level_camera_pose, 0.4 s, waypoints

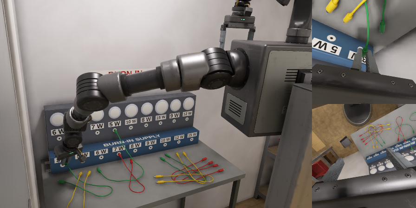R 330 78 1015, 0 100 0, -97 0 -23, 110. L -388 628 971, -35 87 36, -72 0 -69, 11. Base. Camera 712, 2 32 95, 100 -5 0
R583519504500600500403500477110 L403657493465587536428500431011 B500500500

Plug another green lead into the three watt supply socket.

R582519504 L400665495478587545411500455000
